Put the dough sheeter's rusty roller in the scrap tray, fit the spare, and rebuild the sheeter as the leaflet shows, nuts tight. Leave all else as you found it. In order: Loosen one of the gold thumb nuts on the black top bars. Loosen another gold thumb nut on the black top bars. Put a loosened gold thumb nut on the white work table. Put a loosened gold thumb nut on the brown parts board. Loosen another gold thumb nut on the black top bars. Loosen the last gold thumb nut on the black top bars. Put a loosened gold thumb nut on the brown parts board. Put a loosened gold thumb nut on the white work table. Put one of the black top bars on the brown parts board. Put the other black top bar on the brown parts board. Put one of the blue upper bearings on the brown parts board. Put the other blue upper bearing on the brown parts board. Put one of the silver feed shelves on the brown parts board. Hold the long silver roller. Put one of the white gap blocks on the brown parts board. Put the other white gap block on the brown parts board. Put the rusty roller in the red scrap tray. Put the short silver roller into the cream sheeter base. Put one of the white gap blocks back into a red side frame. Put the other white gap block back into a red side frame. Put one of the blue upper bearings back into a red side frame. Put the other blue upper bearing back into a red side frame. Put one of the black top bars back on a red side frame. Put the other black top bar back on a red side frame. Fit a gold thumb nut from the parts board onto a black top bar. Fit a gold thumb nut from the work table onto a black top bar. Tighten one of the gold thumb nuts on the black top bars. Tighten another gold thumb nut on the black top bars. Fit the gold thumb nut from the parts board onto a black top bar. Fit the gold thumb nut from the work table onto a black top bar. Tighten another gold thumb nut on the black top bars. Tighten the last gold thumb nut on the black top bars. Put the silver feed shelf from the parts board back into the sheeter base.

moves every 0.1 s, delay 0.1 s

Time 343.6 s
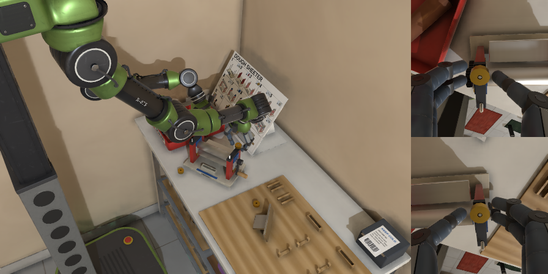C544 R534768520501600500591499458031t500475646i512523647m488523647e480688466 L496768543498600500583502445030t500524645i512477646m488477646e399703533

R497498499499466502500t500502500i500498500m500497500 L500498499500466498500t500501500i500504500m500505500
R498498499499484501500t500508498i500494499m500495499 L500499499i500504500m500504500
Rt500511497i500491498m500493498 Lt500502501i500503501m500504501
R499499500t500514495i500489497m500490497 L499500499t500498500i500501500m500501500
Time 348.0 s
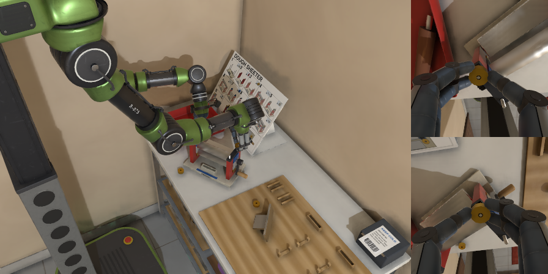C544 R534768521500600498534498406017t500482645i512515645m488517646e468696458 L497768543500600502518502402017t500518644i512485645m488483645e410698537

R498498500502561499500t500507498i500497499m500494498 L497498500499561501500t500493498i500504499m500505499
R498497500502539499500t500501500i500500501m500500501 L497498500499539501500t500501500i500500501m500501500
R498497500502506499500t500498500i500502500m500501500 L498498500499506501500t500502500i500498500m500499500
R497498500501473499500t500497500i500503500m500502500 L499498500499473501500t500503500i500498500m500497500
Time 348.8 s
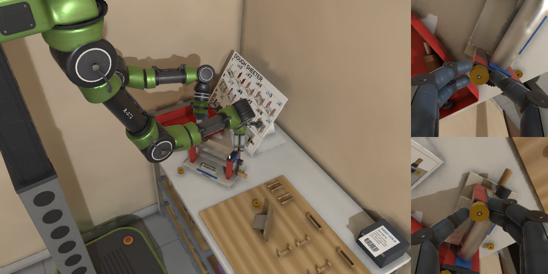C544 R533768520500600498507498400027t500477645i512520645m488522646e463699455 L496768543500600501491501400026t500523645i512480646m488479646e416695538

R499498501501427501500t500498500i500503501 L499499499499427499500t500502501
R499498500501427501500i500502500m500501500 L499498499499427499500i500498501
R498498500501428501500t500508500i500496500m500492500 L499498499500428499500t500493501i500508501m500508501
R498497500500430502500t500511500i500495500m500490500 L499498500500430498500t500499499i500501500m500501500
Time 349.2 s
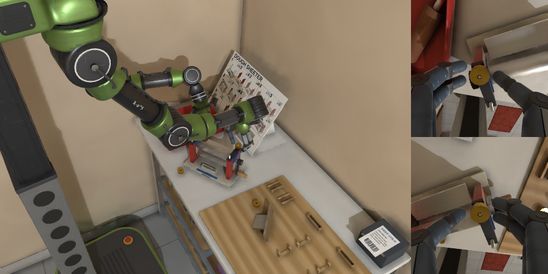C544 R534768520501600499577498436036t500472645i512525646m488526646e476691463 L496768543498600501566502425035t500527645i512475646m488474646e402701534

R497497499500440502500t500501500i500499500m500499500 L500499499500440498500t500498500i500502500
R497498500499460501500t500504499i500495499m500497499 L501499499500461498500t500495500i500506500m500505500
R498499499t500509497i500492498m500494498 L501500499t500496500i500505500m500504500
R499499499500494500500t500515494i500486496m500488496 L500500499501494499500t500495500i500505500m500504500
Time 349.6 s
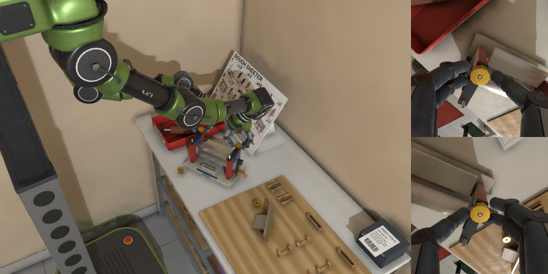C544 R533768520500600500600500499026t500478645i512522646m488520646e485681472 L496768544499600500599501483028t500523645i512478647m488477646e395704530

R499499499500507500500t500511496i500490498m500491497 L499500499501507499500t500499500m500501500
R499499500500528500500i500494499 L498500499501527500500t500493498i500505498m500505499
R500499500500547500500t500508497i500496499m500493498 L498500499500546500500t500489496i500509497m500508498
R500499500500561500500 L499500499500561500500t500493498i500505499m500504499
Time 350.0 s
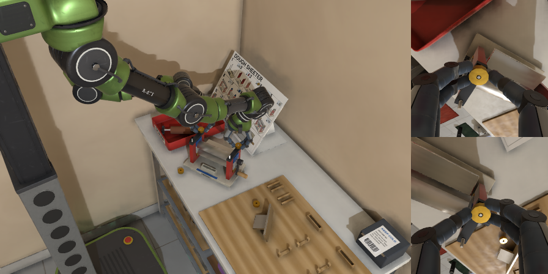C544 R533768520500600500600500496017t500482644i512515645m488517646e485681472 L496768543500600500598500480020t500520645i512483647m488482646e394704530

R499499500500568500500 L499499498499569500500t500493498i500503499m500503499
R499499500501572500500t500510497i500495499m500493498 L499499498499572500500t500492497i500504499m500504499
R499499500501573500500t500512496i500494498m500491497 L498499499498573500500t500490496i500505498m500505498
R499499500501573500500i500493498 L498499499498573500500t500489496i500507498m500506498
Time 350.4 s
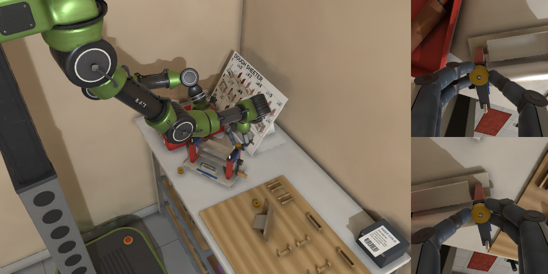C544 R534768521500600499573499432017t500482644i512515645m488517646e476691463 L497768543499600502562502421017t500519645i512485646m488483646e403701534

R499499499501573500500t500512496m500490497 L498499499498573500500t500488495i500508497m500507497
R499499499501573499500 L498499500499573501500t500487495i500509497m500508497
R499498500502568499500t500509497i500495498m500493498 L497498500499568501500t500491497i500506498m500506498
R498498500502548498500t500503499i500499499m500498499 L497497500499548501500t500498500i500502500m500502500
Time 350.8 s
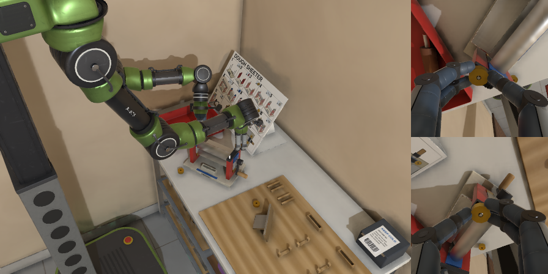C544 R534768520499600498501498400016t500482644i512515645m488516646e464699455 L496768543501600501486501401016t500518644i512485646m488484646e416695538

R498497501502521499500t500499500i500501500m500501500 L498497500499521501500t500501500i500499500m500499500
R498497500501485499500t500498500i500502500m500502500 L498497500500485501500t500502500i500498500m500498500
R497498500500456499500t500497500i500503500m500503500 L499498500500456501500t500503500i500497500m500497500
R497498500500438499500t500496500i500505500m500505500 L499498500500438500500t500505500i500495500m500495500
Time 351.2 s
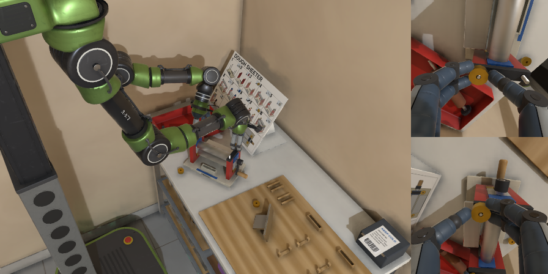C544 R534768520499600500468500405020t500481644i512517646m488518646e459701453 L496768543500600500453500412020t500520645i512484646m488482646e422691538

R498499501500430500500t500493500i500508500m500507500 L499499500500430500500t500508500i500490500m500493500
R499498501501427500500t500493501i500507501 L499499500500427500500t500506500m500494500
R499498501501427501500t500496501i500505501 L499499499499426499500t500503500
R499498500501427501500 L500499499499426499500i500498500
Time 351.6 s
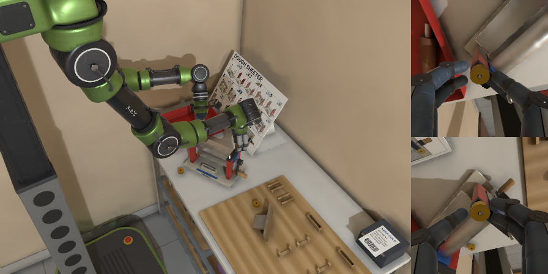C544 R533768520501600499538499407033t500474645i512524646m488524646e468696458 L496768543499600501523501403034t500527645i512476646m488476646e410698537

R498498500500427501500t500504500i500496500m500496500 L499499499500427498500t500496500i500505500m500504500
R498498499500429501500t500508500i500493500m500493500 L500498499500429498500t500492500i500508500m500507500
R497498499500433501500t500504499i500497499m500497500 L500498499501434498500t500496499i500503499m500503499
R497498499500451502500t500504500i500496500m500496500 L501498499500452497500t500496500i500504500m500504500
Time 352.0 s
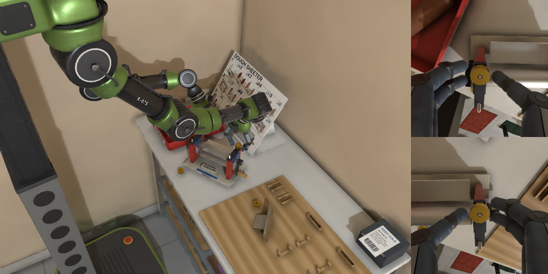C544 R534768520501600500593499463030t500476645i512522646m488523646e481687467 L496768543498600500586502450029t500524645i512477646m488477646e398703532

R497499500t500504500i500496500m500496500 L501500499500472498500t500501500i500504500m500504500
R498499499499488501500 Lt500502501m500503501
Rt500504500i500496500m500496500 Li500504500m500504500
R499499499t500504498i500498499m500497499 Lt500495499i500503499m500502499
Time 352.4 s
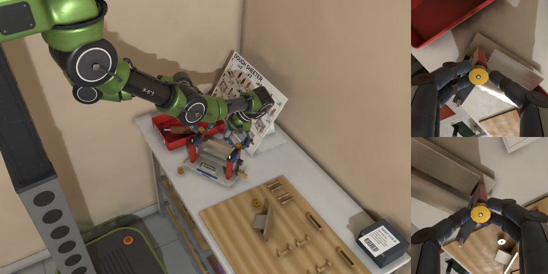C544 R533768520500600500600500505021t500480645i512518646m488519646e486679473 L497768543500600500599500489023t500523645i512482646m488482646e394704530

Rt500509496i500494497m500493497 Lt500488496i500506497m500506497
Rt500513494i500491496m500490496 Lt500484494i500509496m500509496
Ri500492497 Lt500487495m500509497
Ri500492498m500490497 Li500509497m500509497
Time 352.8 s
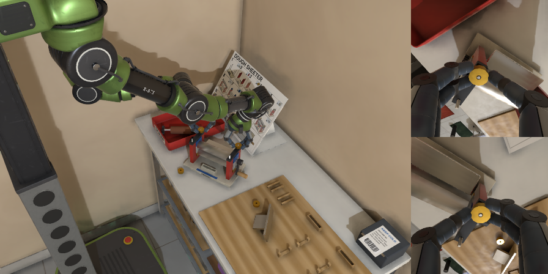C544 R533768520500600500600500506018t500482644i512516645m488517646e487679474 L497768543500600500600500490018t500519644i512484645m488483645e394704530

Rt500512496
L499498499m500510497
Lt500488496
hold
L499498499
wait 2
R499498499500521500500t500516494i500490497m500488496 L498498499500520500500t500485495i500512496m500512496
R499499500500542499500t500523490i500485494m500482493 L498498499500541500500t500477489i500518492m500518492
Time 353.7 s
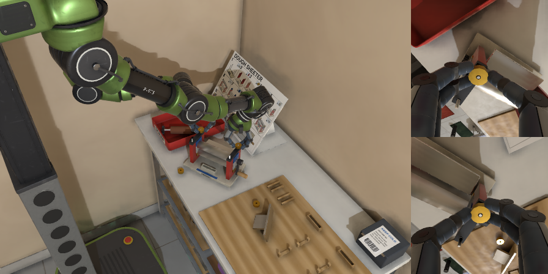C544 R533768520500600500600500505017t500482644i512515646m488517646e487679474 L497768543500600500599500490017t500519644i512484645m488484646e394704530

R499499500500560499500 L498498499500560500500
R499498499501568500500 L499498498500568499500t500475488i500518492m500518492
R499498499501572500500t500522490 L499498498499573499500m500517493
R499498499501573500500t500521491i500487495 L499498499499574499500t500476489
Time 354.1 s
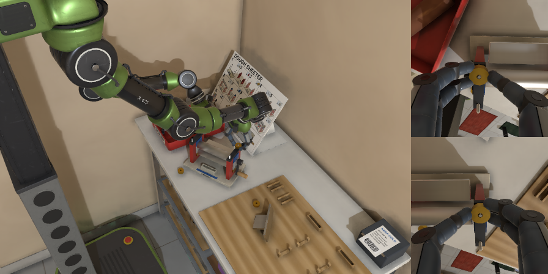C544 R534768521501600499584499446016t500483644i512514645m488517646e480688466 L496768543499600501575502434016t500518644i512485645m488486645e399703533

R499498500501574500500 L499498499498574500500i500519492
R499499500501574500500 L498498499498574500500
R499499500502575500500t500520491i500488495m500483494 L498498499498574500500
R499498500502573499500t500517493i500489496m500486495 L498498499499573501500t500480491i500516494m500514494
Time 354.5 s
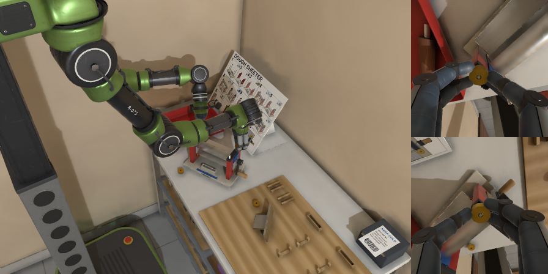C544 R534768521500600498519498402016t500483644i512514646m488517646e468697457 L496768543500600501503501400015t500518644i512485645m488486645e411697537

R499497500502555499500t500507497i500495498m500494498 L498497499499555501500t500491497i500507498m500506498
Rt500499500i500501500m500501500 L498496499499531501500t500501500i500499500m500499500
R498497500501496499500t500498500i500502500m500502500 L499496499500495501500t500502500i500499500m500499500
R497497500500464499500t500497500i500503500m500502500 L499497499500464501500t500503500i500498500m500498500
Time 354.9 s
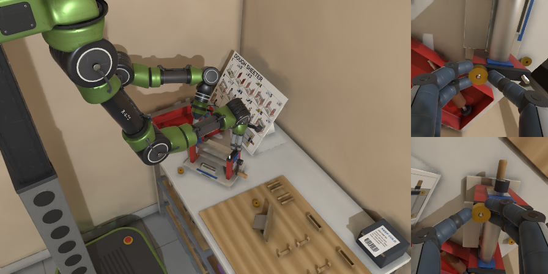C544 R534768520499600500464500407019t500481644i512516646m488519646e459701453 L496768543500600500449500414019t500519644i512482646m488484646e422691538

R497498500500442499500t500496500i500503500m500503500 L499498500500442500500t500504500i500497500m500497500
R498499500501431500500t500493500i500509500m500506500 L499499500500431500500t500507501i500493500m500493500
R499498501501428500500t500492500m500506500 L499499500500428500500t500505501i500493500m500491500
R499498501501427501500t500496501 L499499500499427500500m500494501
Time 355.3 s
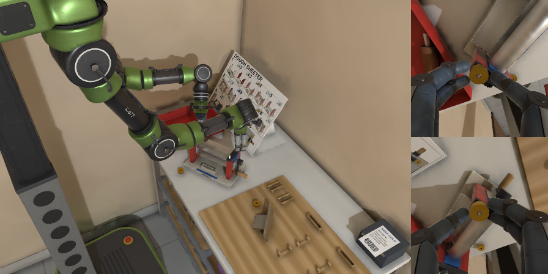C544 R533768520501600499522499403030t500475645i512522646m488523646e464699455 L496767543500600501507501400029t500525645i512478646m488478646e415696538

R499498501501427501500 L499499499499427499500t500501500
R498498500500427501500i500498500m500498500 L499499499500426499500t500498500i500501500m500502500
R498497500500428501500t500509500i500490500m500490500 L499499499500428498500t500490500i500510500m500511500
R497497499500431501500t500505499i500497500m500497500 L500499500501430498500t500495499i500503500m500504499
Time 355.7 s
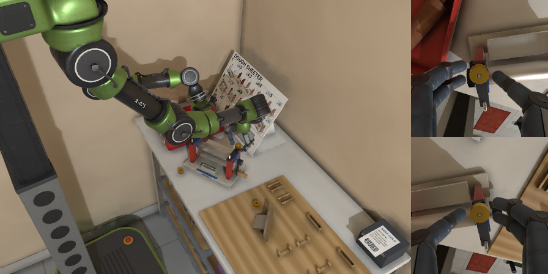C544 R534768520501600500586499449035t500473646i512525646m488525646e477690463 L496768543498600500577502437033t500525645i512475646m488475647e401702534

R497498499500445502500t500503500i500498500m500498500 L500499499501446497500t500498500i500502500m500503500
R497499499t500505500i500496500m500495500 L500500500501467498500t500501500i500504500m500504500
Rt500499500i500496500m500495500 L500500499500486498500t500501501i500504501
R498500500499497500500i500496500 L500500499500497499500
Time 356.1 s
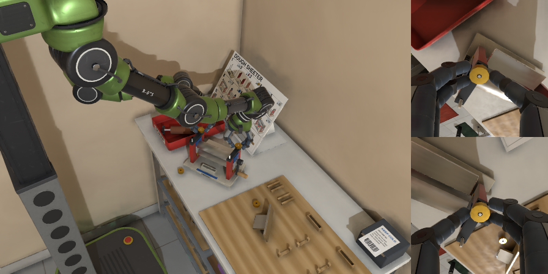C544 R533768520500600501600500503023t500479645i512519646m488519647e486680472 L496768543499600500599501487024t500522645i512481646m488481647e394704530

R499499500500513500500t500507498i500496499m500495499 L499500499500513500500t500493498i500504498m500505498
R499499500500534500500t500519493i500488495m500488495 L498500499500533500500t500483493i500511495m500512495
R499499499500552500500t500527488i500482492m500481492 L499500500500552500500t500475488i500518492m500519492
R499499500500564500500t500521491i500486494m500483493 L499499499500564500500t500479491i500514494m500515494
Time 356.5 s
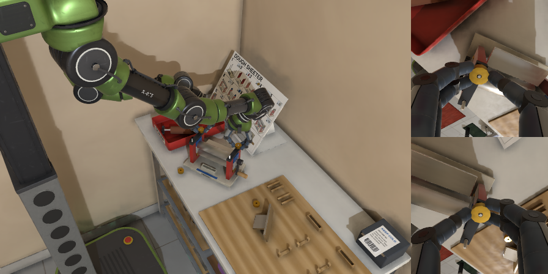C544 R533768520500600500599500485017t500482644i512515645m488516646e485681472 L496768543499600500595501470017t500519644i512485645m488485645e395704531

R500498500500569500500t500522490i500486494m500482492 L499498499499570499500t500477489i500516493m500517493
R499498500501572500500i500485494 L499498499499573499500
R499498500501573500500 L499498499498573500500
R499498499501574499500 L499498500499574500500
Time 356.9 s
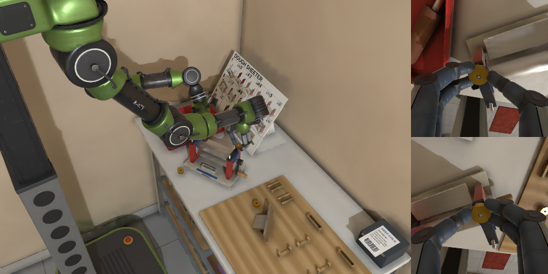C544 R534768521500600499562499421015t500483644i512515645m488516646e475692462 L496768543500600502549502413015t500518643i512485645m488486645e403701534

R499498499501574499500i500486495 L499498500499574500500
R499498499501574499500 L498498500499574500500
R499498500502563499500t500512495i500492497m500490496 L498497499498563501500t500487495i500509497m500509497
R499497500502541499500t500501500i500499500m500499500 L498496499498541501500t500499500i500501500m500501500
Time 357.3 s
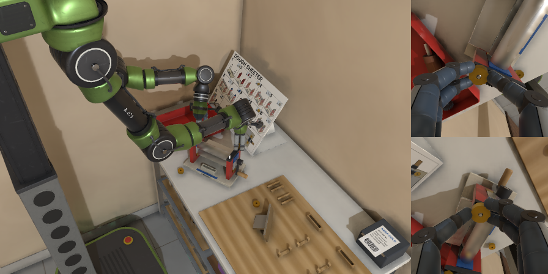C544 R534768520499600498485498401015t500483644i512514645m488516646e463699455 L496768543501600501470502405015t500518643i512485645m488486645e417695538

R498496500502510499500t500499500i500501500m500501500 L499496499499510501500t500501500i500499500m500499500
R498497500501475499500t500498500i500502500m500502500 L499496499500476501500t500503500i500498500m500498500
R498497500500450499500t500497500i500503500m500503500 L500497499500450501500t500503499i500497499m500497499
R498498501500435500500t500494500i500507500m500508500 L499498499500435500500t500506500i500493500m500493500
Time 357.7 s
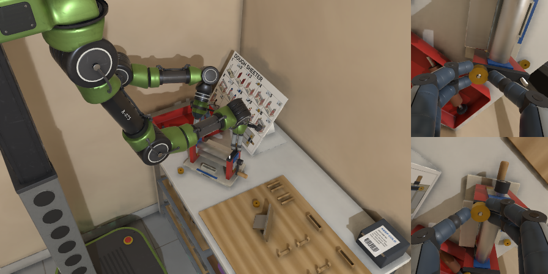C544 R534768520500600500478500402021t500480644i512517646m488518646e459701453 L496768543500600500463501407020t500520644i512483646m488482646e421692538

R498498501501429500500t500492500i500508500m500508500 L499499500500429500500t500506501i500492501m500491500
R499498501501427501500t500493500 L499499500499427500500m500493501
R499498500501427501500t500497501i500504501 L499499500499427499500i500496501
R499498500501427501500t500500501 L499499499499427499500t500501501
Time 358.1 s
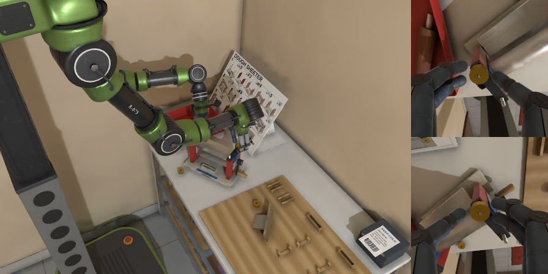C544 R534768520501600499552499415036t500472645i512525646m488526646e469696458 L497767543499600501538501408034t500526644i512475646m488474646e409698536

R498498500500428501500t500506501i500494501m500493501 L499499499500428499500t500494501i500504500m500507500
R498497500500429501500t500506500i500496500m500496500 L499499499500429498500t500490501i500507500m500510500
R497497499500438501500t500508498i500493498m500494499 L500499499501438498500t500497499i500503499m500503499
R497498499500458501500t500504500i500495500m500496500 L500499499500458498500t500499500i500501500m500501500
